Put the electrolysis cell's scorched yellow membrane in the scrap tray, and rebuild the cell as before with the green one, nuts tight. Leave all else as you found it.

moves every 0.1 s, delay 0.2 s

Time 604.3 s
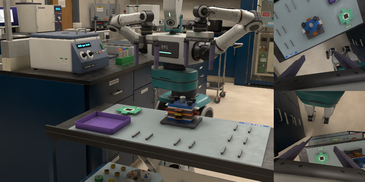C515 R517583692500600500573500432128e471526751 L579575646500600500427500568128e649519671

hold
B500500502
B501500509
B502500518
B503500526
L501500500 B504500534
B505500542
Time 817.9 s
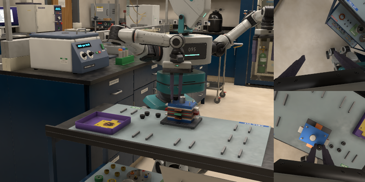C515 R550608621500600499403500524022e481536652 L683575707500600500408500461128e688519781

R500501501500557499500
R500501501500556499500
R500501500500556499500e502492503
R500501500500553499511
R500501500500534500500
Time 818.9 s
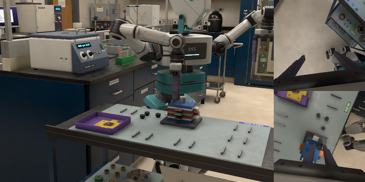C515 R550609622500600500525500597033e483530654 L683575707500600500408500461128e688519781

R500500500500476500500
R500500500500455500500
R500500500500445500500e498506498
R500500500500444500500
R500500500500443500500
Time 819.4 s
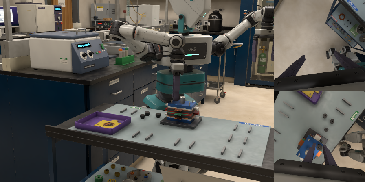C515 R550609622500600500490500600033e482532653 L683575707500600500408500461128e688519781

R500501499500443500500
R500501500499443500500e500505498
R500500500499443500500
R500499500500443500500
R500500500500444500500
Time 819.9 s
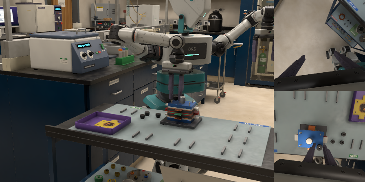C515 R550609622500600500408500539033e481536652 L683575707500600500408500461128e688519781

R500500500500444500500e499504499
R500500500500443500500
R500500500500443500500
R500501500500443500500
R500500500499443500500e500503499
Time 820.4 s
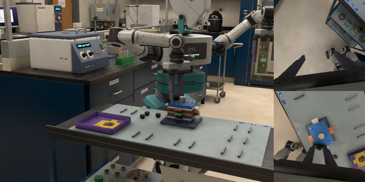C515 R550608622500600500422500438033e480539651 L683575707500600500408500461128e688519781

R500500500500444500500
R500499500500444500500
R500500500500443500500
R500501500500443500500e500503499
R500500500500443500500
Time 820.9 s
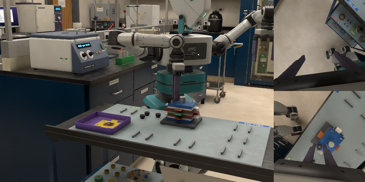C515 R550608621500600500517500401033e480542650 L683575707500600500408500461128e688519781

R500500500500443500500
R500500500500443500500e500503499
R500500500499443500500
R500500500499444500500
R500501500500444501500
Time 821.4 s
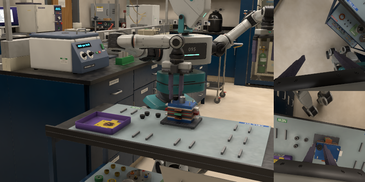C515 R550609621500600500595500469033e480544649 L683575707500600500408500461128e688519781

R500500500500443501500e501502499
R500500500500443500500
R500499500500447500481
R500500500500467500500
hold
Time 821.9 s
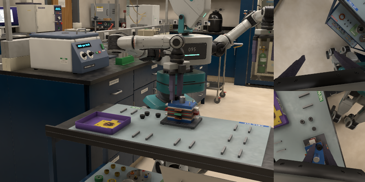C515 R550609622500600500573500569033e480547649 L683575707500600500408500461128e688519781

hold
R500500500500500500500
hold
hold
hold
R500500500500524500500e500495501
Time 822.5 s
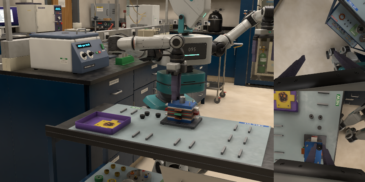C515 R550609621500600500550500587024e480548648 L683575707500600500408500461128e688519781

R500500500500548500500
R500500500500556500500
R500500500500556500500e500494502
R500500500500557500500
R500500500500557500500
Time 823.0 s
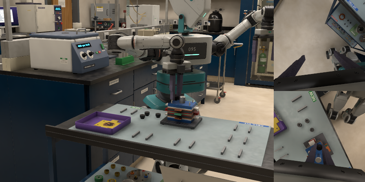C515 R550609622500600500593500537024e480546649 L683575707500600500408500461128e688519781

R500500500500557500500
R500500500500557500500e501495501
R499500500500557500500
R499500500500557500500
R499500500500557500500e499495502
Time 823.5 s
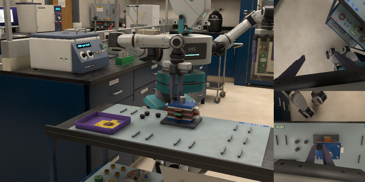C515 R550609622500600500577500436024e480544649 L683575707500600500408500461128e688519781

R499500500500557500500
R499500500500557500500
R499500500500557499500e500495502
R499500500500557499500
R499500500500557500500
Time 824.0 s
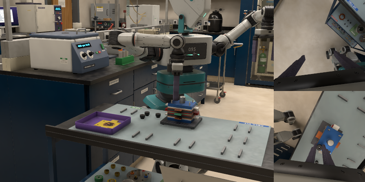C515 R550609621500600500480500402024e480542650 L683575707500600500408500461128e688519781

R499500500500557500500e501493502
R499500501500557500500
R499500501500557500500
R500500501500556500500e500493503
R500500501500556500500
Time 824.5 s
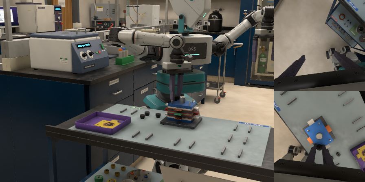C515 R550609621500600500404500471024e481538651 L683575707500600500408500461128e688519781

R500500501500557499500
R500500501500557499500e501493503
R500500501500557499500
R500500501500557499500
R500500500500557500500e502492503
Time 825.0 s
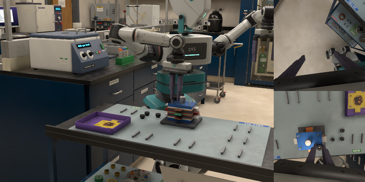C515 R550609621500600500429500570024e481535652 L683575707500600500408500461128e688519781

R500500500500557500500
R500500500500553500500e503488504
R500500500500533500500
R500500500500512500500
hold
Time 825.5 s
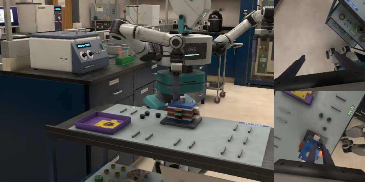C515 R550609621500600500521500598024e483530654 L683575707500600500408500461128e688519781

hold
R500500500500500500510
hold
hold
hold
R500499500
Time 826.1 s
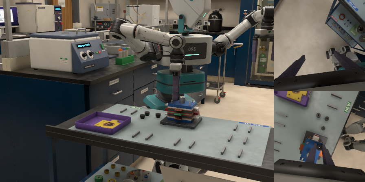C515 R550609621500600500525500597033e483529654 L683575707500600500408500461128e688519781

R500491500
R500482500500497500507
R497478502500482500500
R491480504500465500500e491500506
R483488506500453500500e482506508
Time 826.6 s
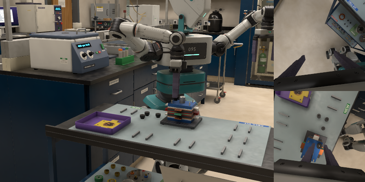C515 R550604622500600500520500598041e483528654 L683575707500600500408500461128e688519781

R476496509500446500500e475514509
R473503511500443500500e473519509
R474509511500443501500e475521509
R478516509500443501500e479520508
R482521507500443501500e482520507
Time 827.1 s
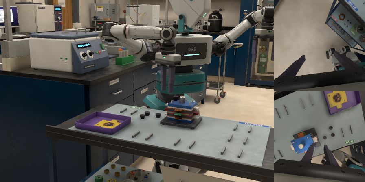C515 R538600626501600500432501574041e472533659 L683575707500600500408500461128e688519781

R486525505500443500500e486519505
R490527504500443500500e490517503
R495529502500443501500e494514500
R498529501500443501500e498511498
R499527500500447500500e498509499
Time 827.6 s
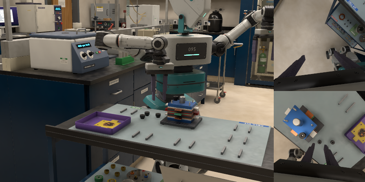C515 R530613629500600500403500475041e463544662 L683575707500600500408500461128e688519781

R500524500500454500500
R500517500500469500500
R500510500500485500500
R500504500500495499500
hold
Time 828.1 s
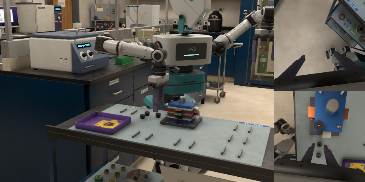C515 R530625629500600500450500413041e463549661 L683575707500600500408500461128e688519781

R500500500500500500500
hold
hold
hold
R501507500
R501514500e501508497
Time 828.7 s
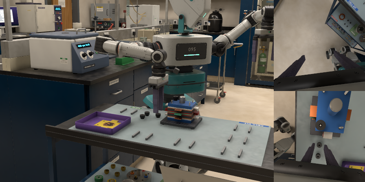C515 R530626629500600500452500412041e462550661 L683575707500600500408500461128e688519781

R501515499
R500512500
R500506500
hold
hold
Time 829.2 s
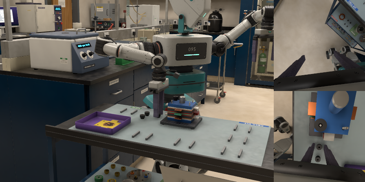C515 R530632629500600500452500412041e463552660 L683575707500600500408500461128e688519781

R500500500500500500474
hold
hold
hold
hold
hold
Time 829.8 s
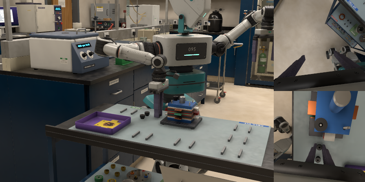C515 R530632629500600500452500412024e463552660 L683575707500600500408500461128e688519781

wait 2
R500491500500499500500
R500481500500494500500
R501469499500476500500
R503461498500458501500
R506457495500449501500
R509457492500446501500e510483495
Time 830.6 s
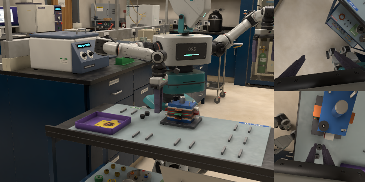C515 R531625629500600500467500406024e462551661 L683575707500600500408500461128e688519781

R513459488500444500500e516480492
R518462484500444500500
R524469479500445501500
R528477475500445501500
R532486472500444500500e536490481
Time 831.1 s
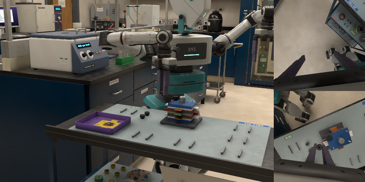C515 R537602624500600500563500422024e470542657 L683575707500600500408500461128e688519781

R533493470500444500500e538493482
R534500469499445500500e539498483
R533506470499445499500e538503484
R527514475499449499500
R520521481499456500500
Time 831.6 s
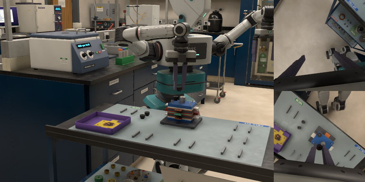C515 R554595608499600501599500515024e490538646 L683575707500600500408500461128e688519781

R510519489499471500500
R503512496499486500500
R500505500499495499500
hold
hold
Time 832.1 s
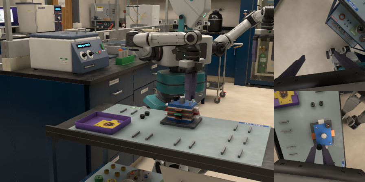C515 R563603600499600500568500573024e501542641 L683575707500600500408500461128e688519781

hold
hold
R500503500
R500507500
R500508500
R500508500
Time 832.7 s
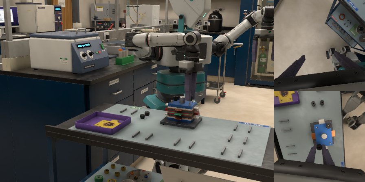C515 R563603600500600500567500574024e500543641 L683575707500600500408500461128e688519781

R499507500
R499506500
R500504500
hold
hold
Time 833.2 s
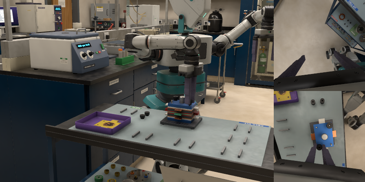C515 R563607600500600500567500574024e500545641 L683575707500600500408500461128e688519781

R500501500500524500500
R500501500500548500500e501494501
R500501500500557500500
R500501500500557500500
R500501500500557500500
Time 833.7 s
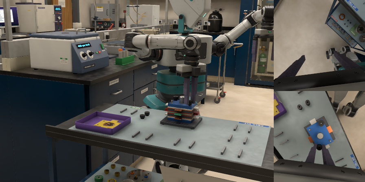C515 R563608600500600500593500536024e500544641 L683575707500600500408500461128e688519781

R500501500500557500500e501494502
R499501500500557500500
R499501500500556500500
R499501500500556500500e501494502
R499501500500557500500
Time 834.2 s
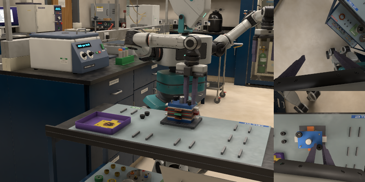C515 R563608600500600500576500435024e501541642 L683575707500600500408500461128e688519781

R499501500500557500500
R499501500500557500500
R499501500500557500500e502492502
R499501500500557500500
R499501500500557500500
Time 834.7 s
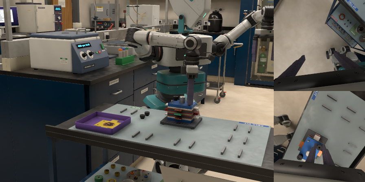C515 R563608600500600500480500402024e501538643 L683575707500600500408500461128e688519781

R499501500500557500500
R499501500500557500500e502492503
R499501500500557500500
R499501500499557500500
R500501500499557500500
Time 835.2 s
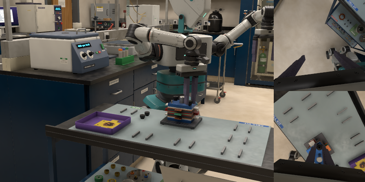C515 R563608600500600500404500472024e502534644 L683575707500600500408500461128e688519781

R500501500500557500500e500499501
R500501500500557500500
R500501500500557500500e499501500
R500501500500556500500
R500501500500556500500
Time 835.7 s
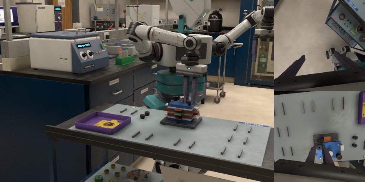C515 R563608600500600500430500571024e503532645 L683575707500600500408500461128e688519781

R500501500500557500500
R500501500500557500500
R500502500500553500510
R500501500500533500500
R500501500500512500500
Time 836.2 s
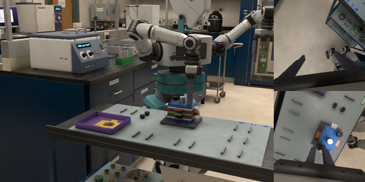C515 R563608600500600500528500596024e504530646 L683575707500600500408500461128e688519781

hold
R500500500500496500500
R500500500500476500500
R500500500500454500500
R500500500500445500500
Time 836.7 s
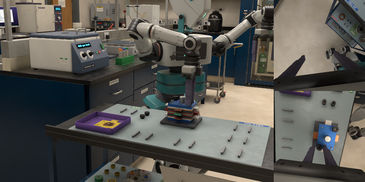C515 R563608600499600500540500592034e505529646 L683575707500600500408500461128e688519781

R500500500500443500500
R500500500500443500500
R500500500500443500500e497505498
R500500500500443500500
R500500500500443500500
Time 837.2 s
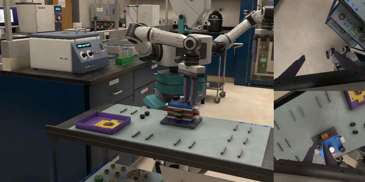C515 R563608600499600500442500581034e503533644 L683575707500600500408500461128e688519781

R500500500500444500500
R500500499500444500500
R500500500500443500500
R500500500500443500500e499504499
R500500500500443500500
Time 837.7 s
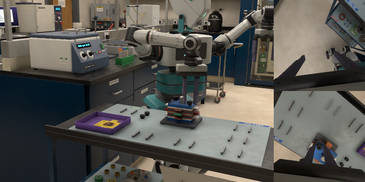C515 R563608600500600500401500487034e501537643 L683575707500600500408500461128e688519781

R500500500500443500500
R500500500500443500500
R500500500500443500500
R500500500500444500500e500503499
R500500500500444500500
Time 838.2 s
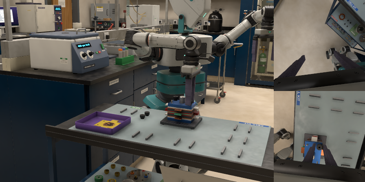C515 R563608600500600500464500407034e500541642 L683575707500600500408500461128e688519781

R500500500500443500500
R500500500500443501500
R500500500500443501500
R500500500500443500500e500502499
R500500500500443500500
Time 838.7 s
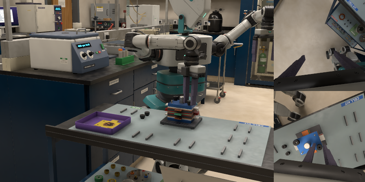C515 R563608600500600500565500424034e500543641 L683575707500600500408500461128e688519781

R500499500500443500500
R500500500500444501500
R500500500500444500500
R500501500500443500500e499501500
R500500500500447500480
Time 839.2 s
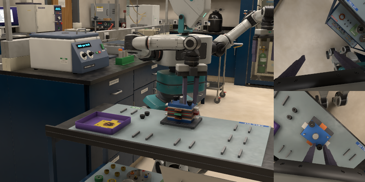C515 R563608600500600500598500521034e500546641 L683575707500600500408500461128e688519781

R500499500500467501500
R500500500500488501500
hold
hold
hold
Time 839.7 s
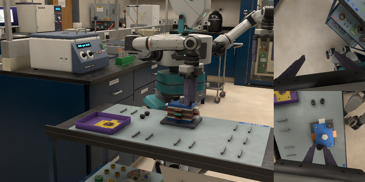C515 R563608600499600500567500574026e500546640 L683575707500600500408500461128e688519781

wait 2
R500500500500524500500
R500500500500548500500
R500500500500556500500
R500500500500557500500e499495502
R500500500500557500500
